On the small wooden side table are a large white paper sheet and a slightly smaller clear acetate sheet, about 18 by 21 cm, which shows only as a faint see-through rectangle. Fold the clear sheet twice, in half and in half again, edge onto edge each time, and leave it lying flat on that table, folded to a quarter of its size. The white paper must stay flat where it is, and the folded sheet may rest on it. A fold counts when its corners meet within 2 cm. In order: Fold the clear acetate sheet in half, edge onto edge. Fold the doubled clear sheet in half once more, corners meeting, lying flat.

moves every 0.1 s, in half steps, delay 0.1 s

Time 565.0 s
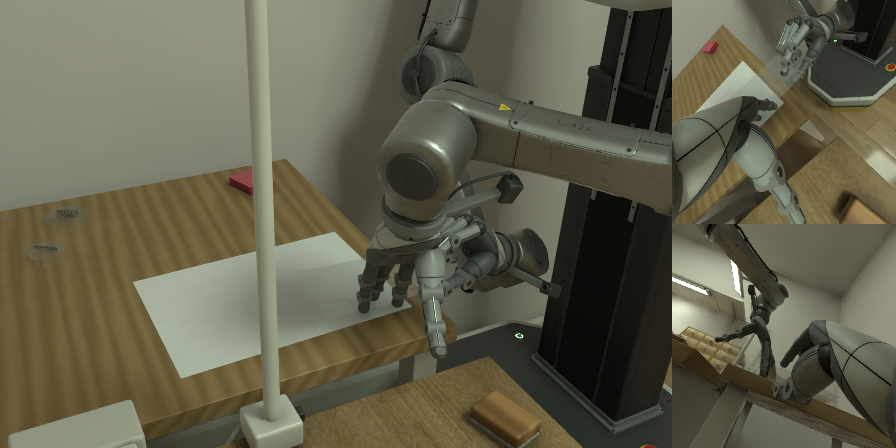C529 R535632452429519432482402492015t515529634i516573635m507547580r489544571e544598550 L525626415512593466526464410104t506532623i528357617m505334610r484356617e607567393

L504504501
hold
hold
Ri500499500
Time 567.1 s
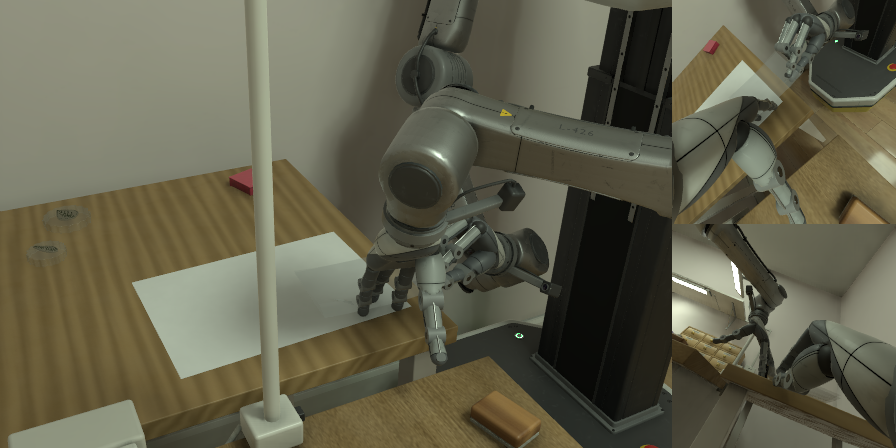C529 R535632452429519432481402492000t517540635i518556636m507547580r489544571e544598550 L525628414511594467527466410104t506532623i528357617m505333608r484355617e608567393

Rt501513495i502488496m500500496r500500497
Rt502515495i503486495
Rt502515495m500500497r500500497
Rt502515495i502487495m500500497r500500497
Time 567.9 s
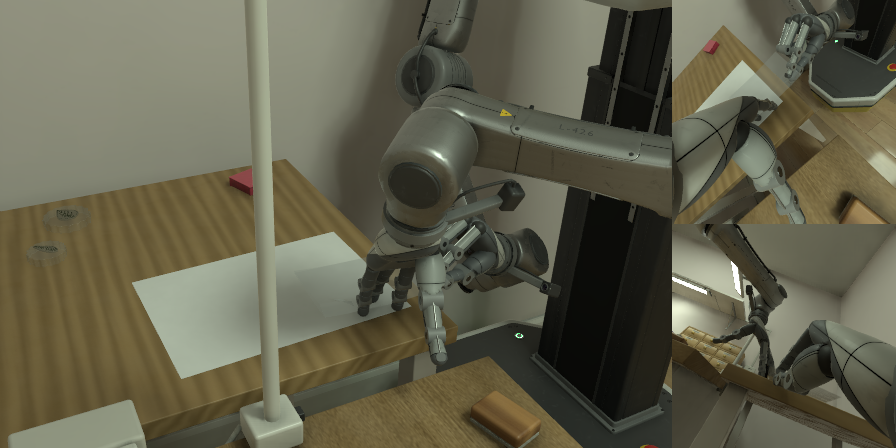C529 R534632452429519432481402492000t517541635i519556636m507547574r489544565e544598550 L525628414511594467526466410104t506532623i528357617m505333608r484355617e608567393

R500492502502502496500t502514495m500500497r500501497
R498482500503502492500t502514495m500500497
R494472499506500485500t502515495m500501497r500501498
R490468499509500477500t502515495
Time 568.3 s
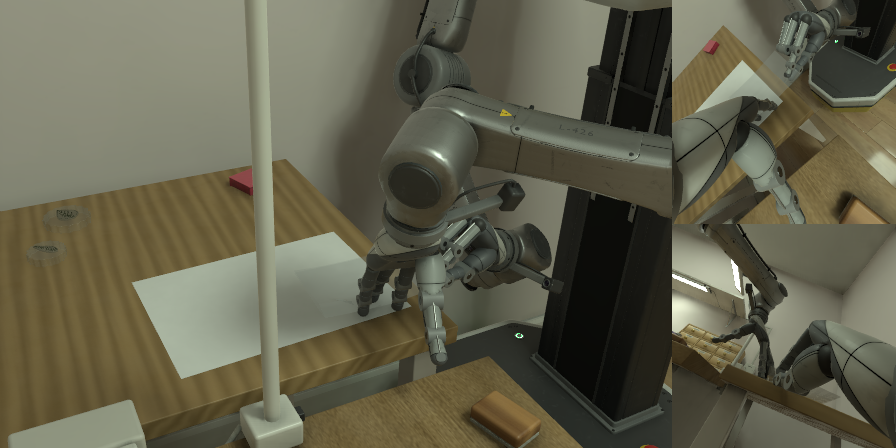C529 R534631452429521433479403491000t517541635i519556636m507547570r489545562e543598552 L525628414511594467526466410104t506532623i528357617m505333608r484355617e608567393

R490468499512500471500t502515495r500502499
R490470499512500469500t502515495 L502502502496502498500
R488472497512500467500t502515496
R486474496514500468500t502515496e479496522
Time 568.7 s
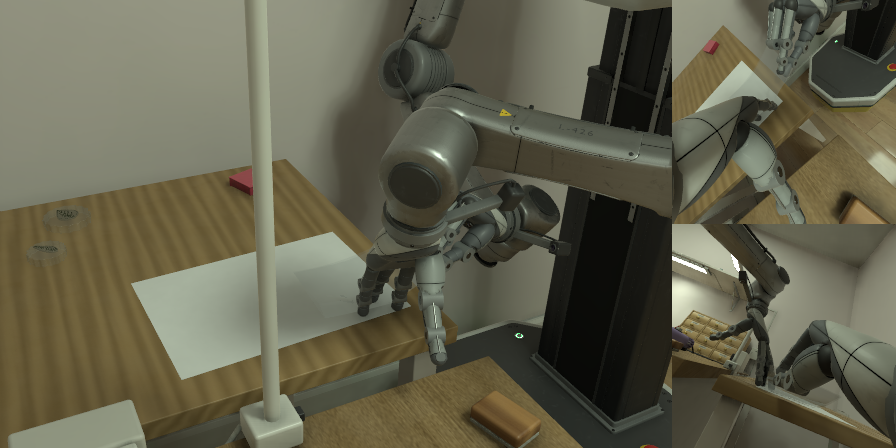C529 R532625451436541436459410483000t517541635i519556636m507548568r489547560e537597559 L525628414511594467526466410104t506532623i528357617m504333608r484356617e607567393

R486476496514500470500t502514495
R485476494512500469500t502514495
R482478496512500467500t502514495 Lr500501500
R482478496512500467500t502514496
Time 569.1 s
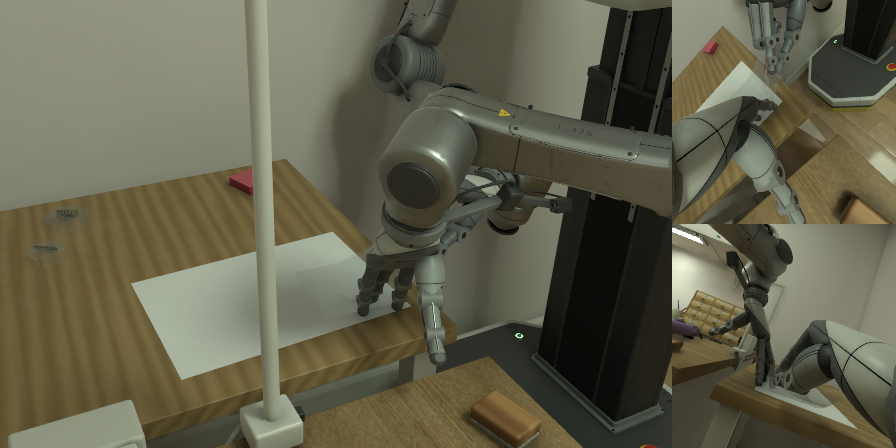C529 R530621450448562441439425474000t517541635i518556636m507548568r489547560e534597564 L525628414511594467526466410104t506532623i528357617m504333608r484356617e607567393

R481480494512500467500t502514496
R481482494514500470500t502514496e488496497
R479484493514500470500t502514495e487494490
R479486493514500468500t502514495e489494489
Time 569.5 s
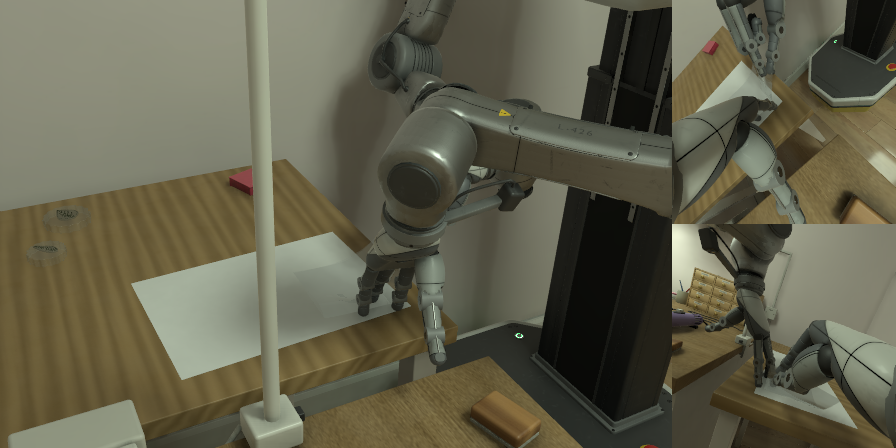C529 R526618449466579448423445467000t517542635i518557636m507548568r489547560e532597565 L525628414511594467526466410104t506532623i528357617m504333608r484356617e607567393

R479488493514500468500t502514495e490494485
R477488493514500468500t502514496e488494480
R477490491514500468500t502514496e487492478
R477490491514502468500t502514496e485488474
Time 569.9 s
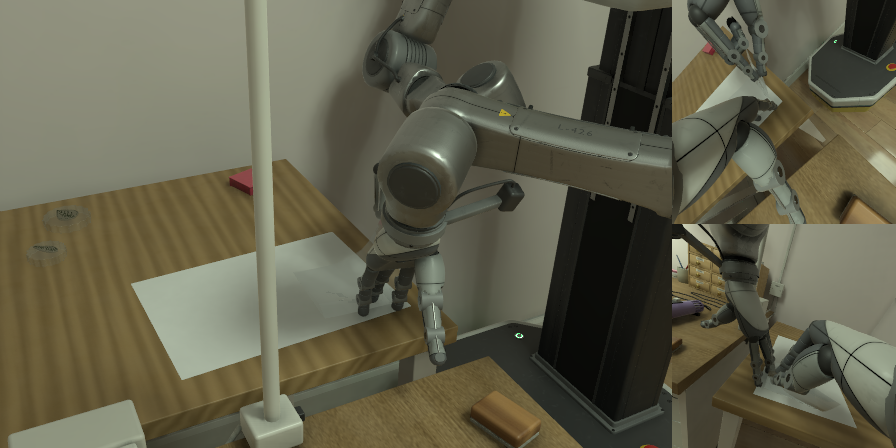C529 R522616447487589457413469462000t517542635i518557636m507548568r489547560e530595562 L525628414511594467526466410104t506532623i528357617m504333608r484356617e607567393

R475492491514502468500t502514495e481486471
R475494493514500468500t502513495
R475496493514500468500t502513495
R475498491514500470500t502513496
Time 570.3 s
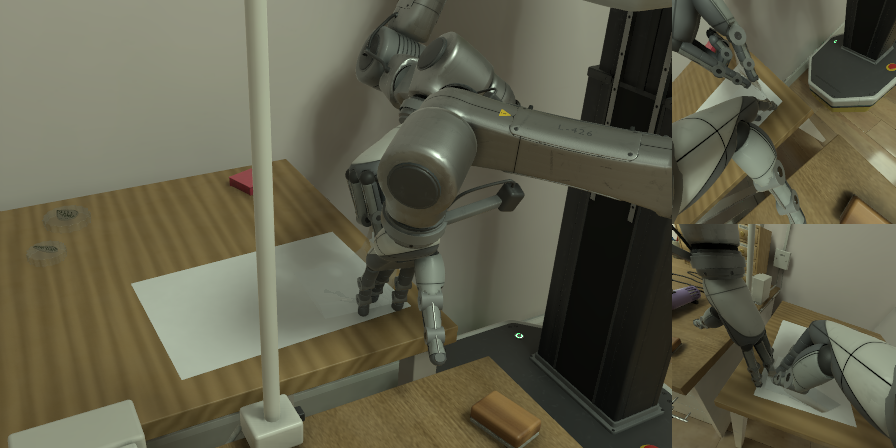C529 R518615445510594467408496461000t517542635i518557636m507548568r489547560e526593557 L525628414511594467526466410104t506532623i528357617m504333608r484356617e607567393

R475502491514500470500t502514496
R475504493514500468500t502514496e476478469
R477504493512500469500t502514495e465472473 L501496504
R479504493511500473500t501513495e454466478 L501492506
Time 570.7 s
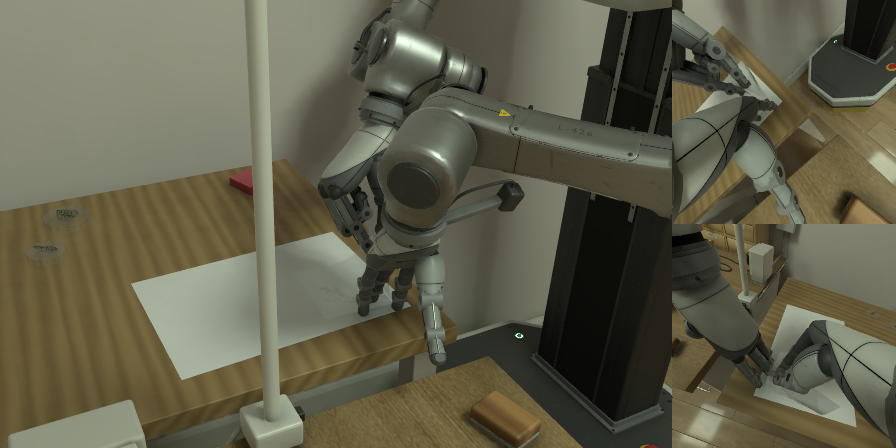C529 R513616443532592477410522462000t517542635i518557636m507548568r489547560e523589551 L525628414511594467526466410104t506532623i528357617m504333608r484356617e607567393

R480504495511500477500t501513495e460468479 L502486502
R482504496509500477500t501513496e464470479 L505484495
R486506496509500477500t502514496e462466483 L511484479
R486508496509500477500t502514496e468468482 L516486466e517490490
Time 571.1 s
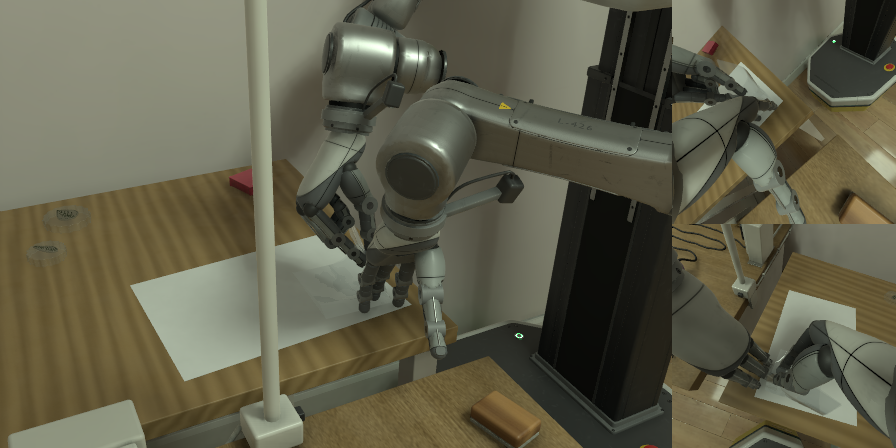C529 R510617442550585484417542464000t517542635i518557636m507548568r489547560e514583546 L525626414512593466525464410104t506532623i528357617m504334610r484356617e607566392

R484510496509500479500t501514496e481476477 L529484465500488502500
R484512496509500479500t501513495 L543482475500474502500
R484512496511502477500t501513495 L549478494502466500500
R482516496511500475500t501513495 L547474510502464500500
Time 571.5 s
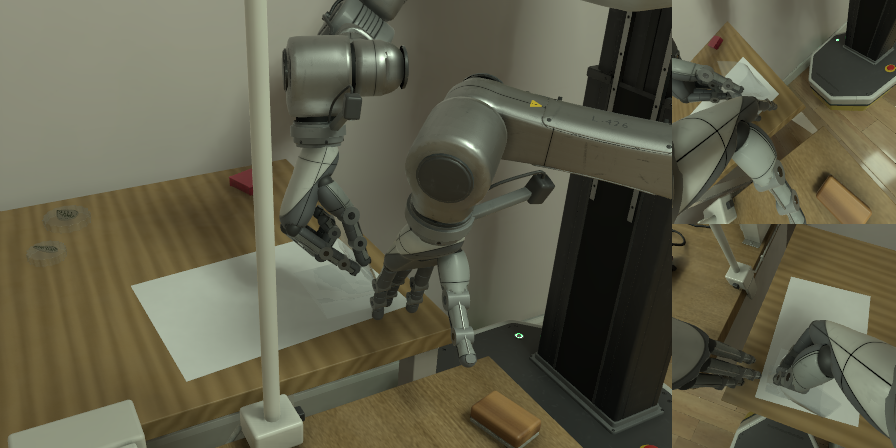C529 R507619440563577490425558468000t517542635i518557636m507548568r489547560e510578542 L531622407514593467534465413104t506532623i528357617m504334610r484356617e615564390

R481520494511500473500t501514496 L541474525500462502500
R479524493511500475500t501514496 L533476539502462502500
R481524494506500483500t501514496 L526480550502464500500
R482526496503502492500t501513495 L517484557502464500500
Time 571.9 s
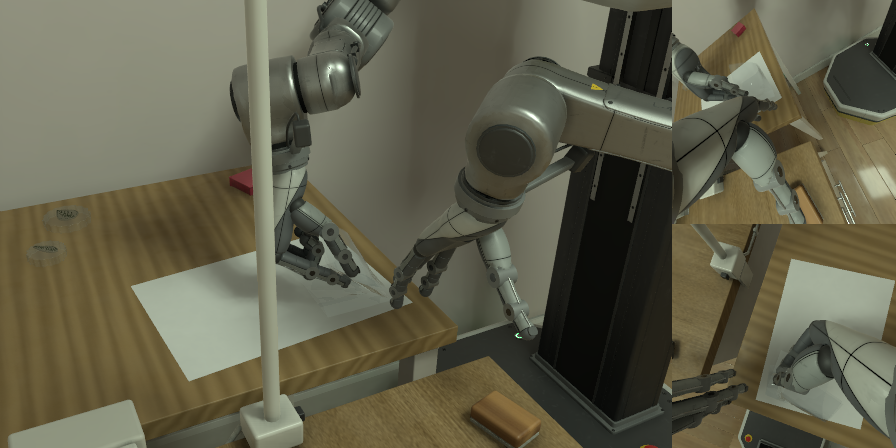C529 R504623439576565495436572473000t517542635i518557636m507548568r489547560e508572534 L539618410520594472555466423104t506532623i528357617m504334610r484356617e627565391

R488524498t501513495 L508488566502464500500
R490518499t501513495 L501494571502464500500
R494512501t502514496 L493500572502464502500e488552545
R498504502t502514496 L487506571502464502500e481556552
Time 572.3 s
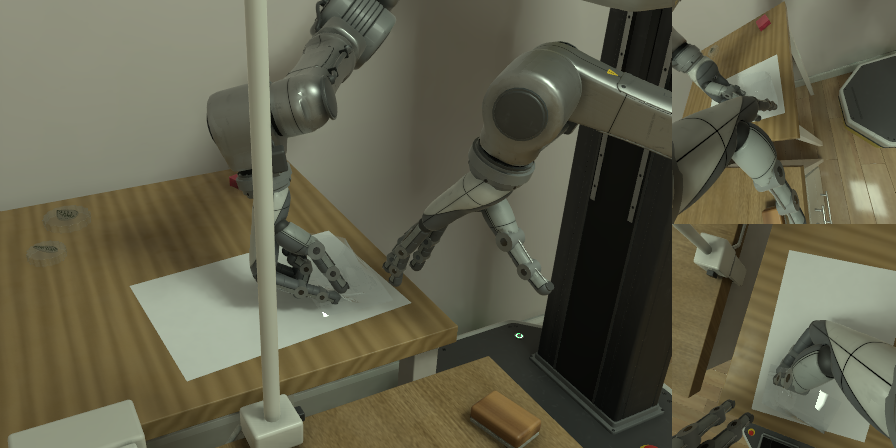C529 R501629438580560497441577475000t517541635i518557636m507548568r489547560e509570530 L542615425527595482576468443104t506532623i528357617m505334610r484356617e629571396

Rt502514496 L481514568502464500500e477554556
Rt501514495 L478518562500466500500
Rt501513495 L484516544500476502500
Rt501513495 L493506521500490502500
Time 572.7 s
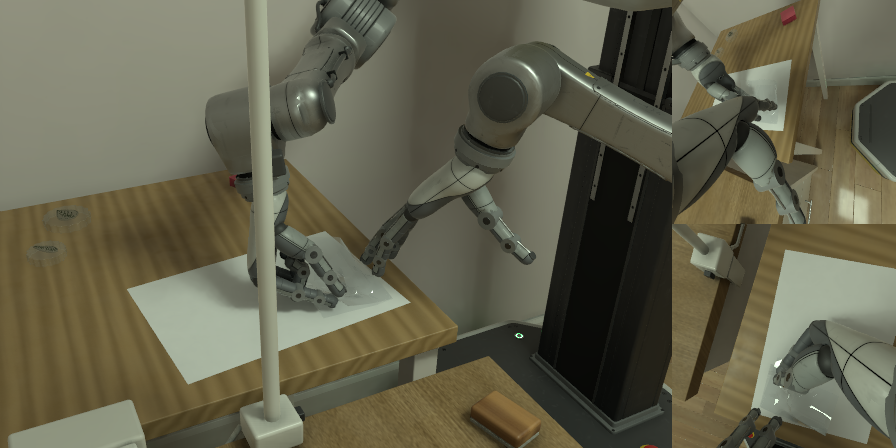C529 R500629438580561496441576475000t517542635i518557636m507548568r489547560e509570529 L539618439530595490588469465104t506532623i528357617m505334610r484356617e625583408

Rt502514496
Rt502514496
Rt502514496
Rt501513495 L502498502
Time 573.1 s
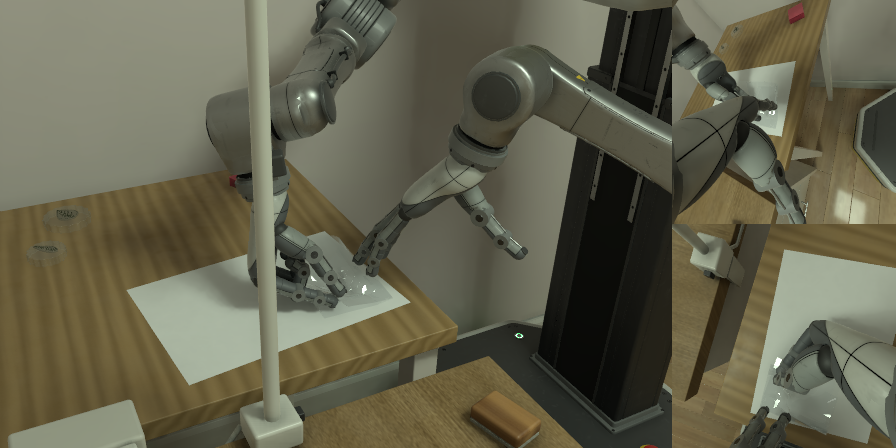C529 R500629438579561496441576475000t517542635i518557636m507548568r489547560e509570529 L538619442530595492590469469104t506532623i528357617m505334610r484356617e625585411

Rt501513495
Rt501513495
Rt502514496
Rt502514496
Rt502514496 L503506504
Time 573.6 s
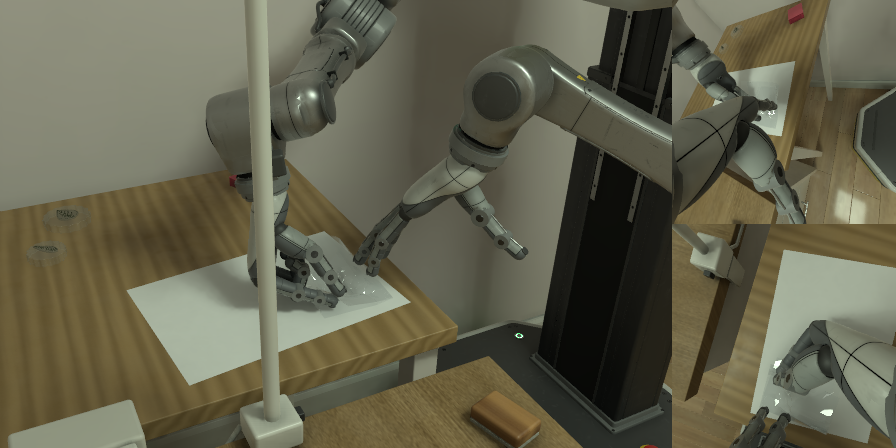C529 R500629438579561496441576475000t517541635i518556636m507548568r489547560e509570529 L538619442530595492590469469104t506532623i528357617m505334610r484356617e625585410

Rt501514495 L507520509
Rt501513495 L509528511
Rt501513495 L507530511
Rt502514496 L509526509
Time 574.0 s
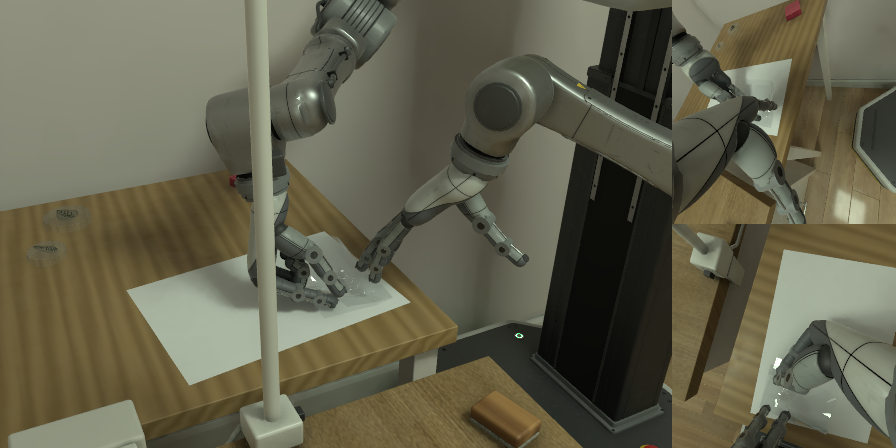C529 R500629438579561496441576475000t517542635i518557636m507548568r489547560e509570529 L539623443530595492590469469104t506532623i528357617m505334610r484356617e627586412

Rt502514496 L511522507
Rt502514496 L511520505
Rt501514495 L510518503
Rt501514495
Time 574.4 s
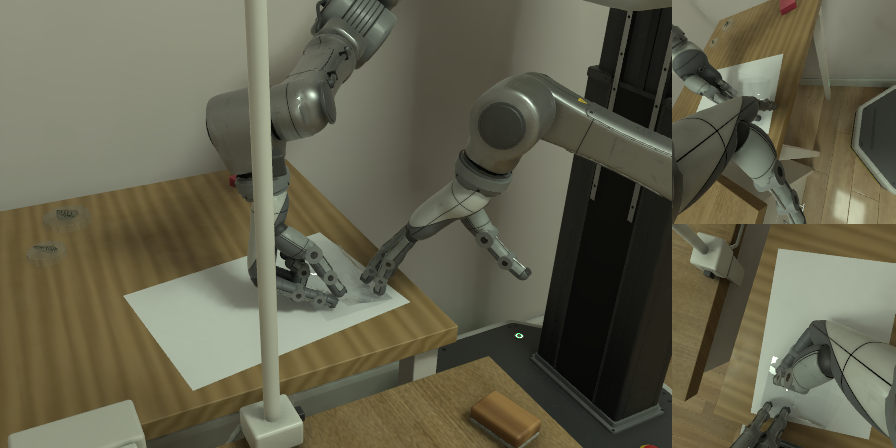C529 R500629438579561496441576475000t517542635i518557636m507548568r489547560e509570529 L541628444529595492590470469104t506532623i528357617m504334610r484356617e630587414

Rt501514495 L500498502
Rt501514496 L496488503
Rt502514496 L498480504
Rt502514496 L492474517
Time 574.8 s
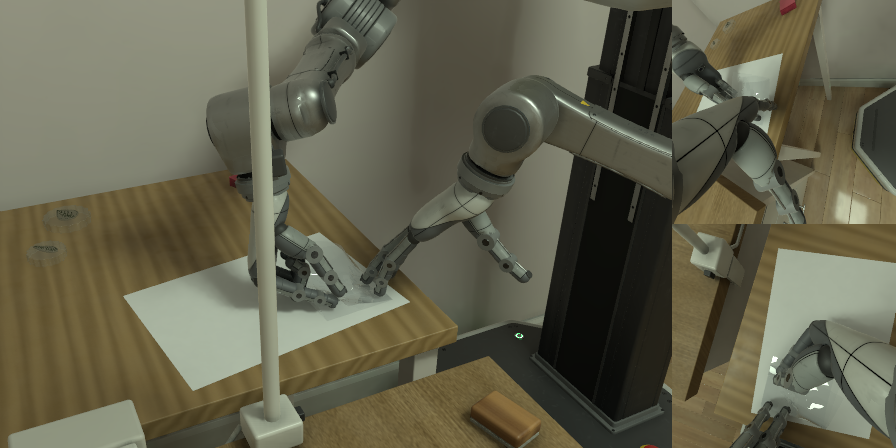C529 R500629438579561496441576475000t517542635i518557636m507548568r489547560e509570529 L540628444528596492590470469104t506532623i528357617m504334609r484356617e630587414

Rt501513495 L479472538
Rt501513495 L469484551
Rt501513495 L467502554
Rt502514496 L476516543
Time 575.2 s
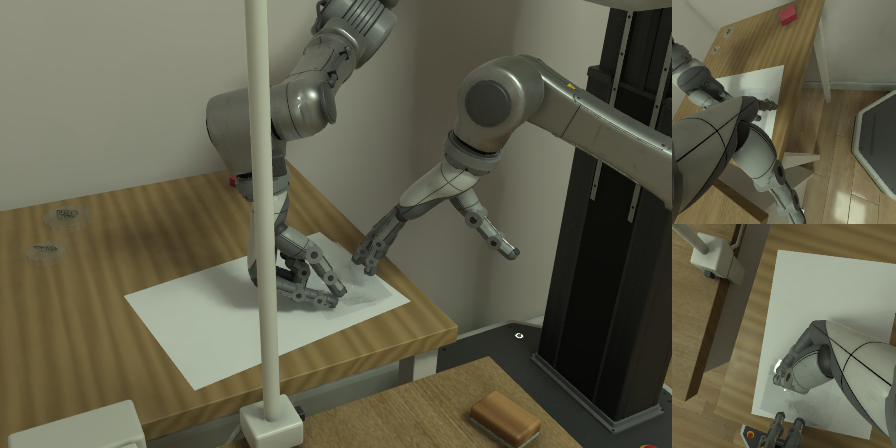C529 R500629438579561496440576475000t517542635i518557636m507548568r489547560e509570529 L537624450529595491590469469104t506532623i528357617m504334610r484356617e623589416

Rt502514496 L497522526
Rt502514496 L509522509
Rt501513495 L512520502
Rt501513495 L508514499
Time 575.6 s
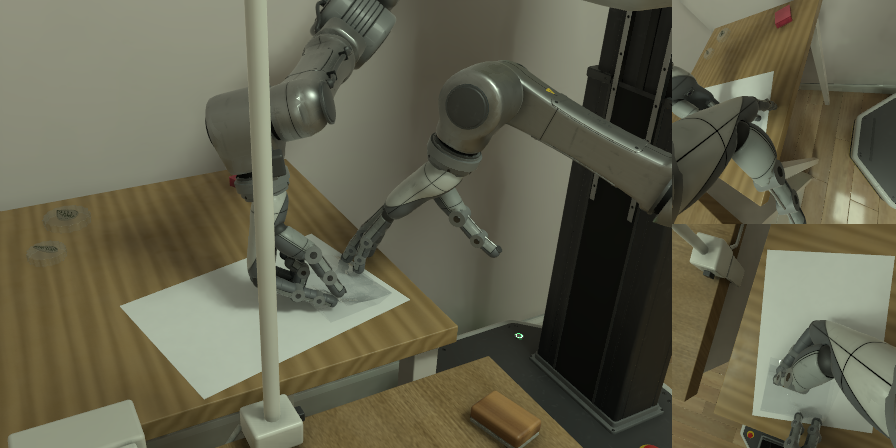C529 R500629438579561496441576475000t517542635i518557636m507548568r489547560e509570529 L534628456530595491590469469104t506532623i528357617m504334610r484356617e620591420

Rt501513495
Rt502514496 L502506500i500500499
Rt502514496 Li499498498
Rt502514496
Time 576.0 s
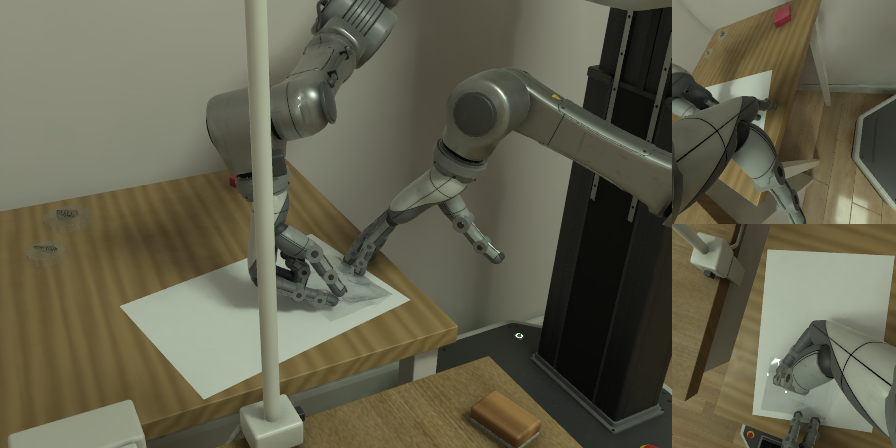C529 R500629438579561496441576475000t517541635i518557636m507548568r489547560e509570529 L535629456528596492591471469104t506532623i528357617m505334609r484355616e623591420

Rt501514495 Li499500500
Rt501513495 Li500502502
Rt501513495
R502496502t501512496i501488496m500500501r500499501
R504492502t500503498i500498498m500499505r500498504 Li501502501
R503490504t499494499i499510500m500499509r500496508 Li501502502
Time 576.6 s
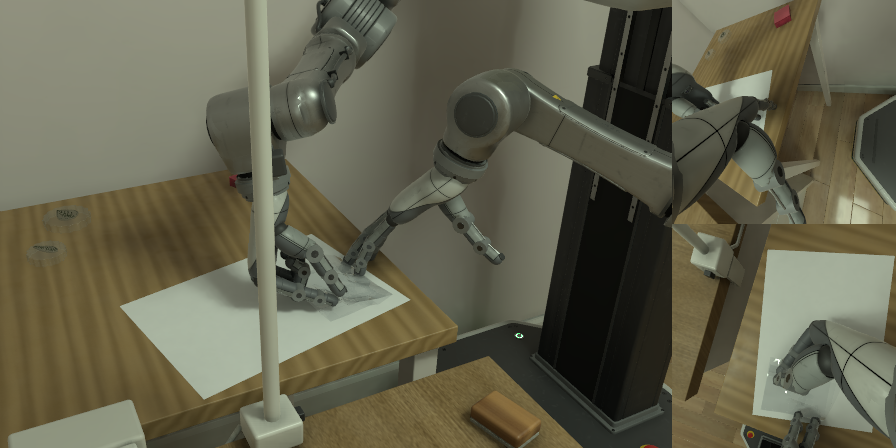C529 R500629438579561496441576475000t517541635i518556636m507548568r489547560e509570529 L535629456527596492591472469104t506532623i527356617m505334609r484355616e623591420

R503490504t499492500i498516501m500501508r500498507 Li501503502
R498492512498494502500t499491500i498518500m500500507r500499506
R489492521497484506500t499495500i499507499m500500502r500500504 Li501501500
R484492528497476508500i500500499m500500502
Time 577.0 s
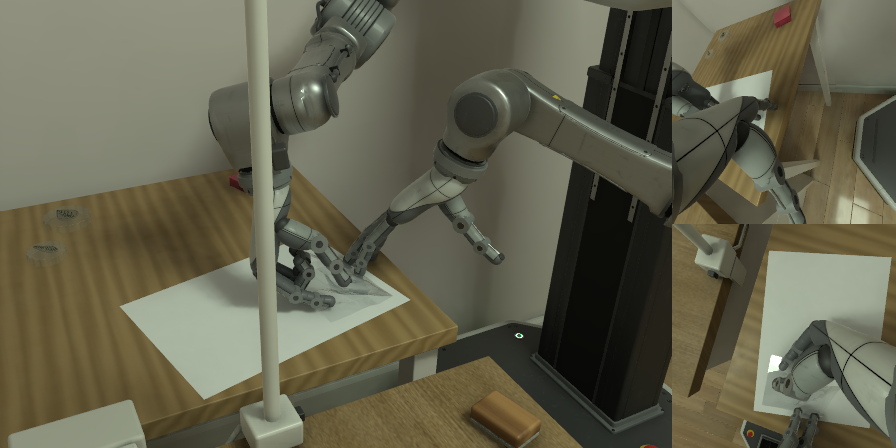C529 R501628439579561497440576474009t516533634i516569636m507548578r489544569e508570531 L535629456527596492591472469104t506532623i528358618m505334609r484355616e623591420

R482492530495474507500m500499501 Li500499500
R485500524495480505500 L500500502i499500501
R492508513 L498494504i498501502
R499510506 L496486503i498500500
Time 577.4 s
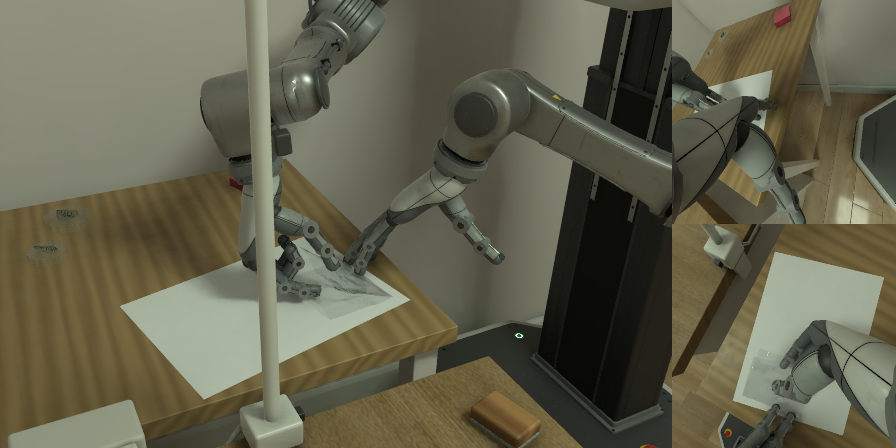C529 R497627444575565508442572462011t515532634i516570635m507547580r489543571e505569534 L535629456527596492591471469104t506532623i528357617m505334610r484355616e623591420

R502506502t500503499i500497499 L498480502
R502500502t501507498i501494498m500500498r500500497 L499478506500492498500i500499499
Rt501508498i501493498m500500496 L500480516500478498500i501500500
Rt500507498i501494498r500500497 L499482524500468500500
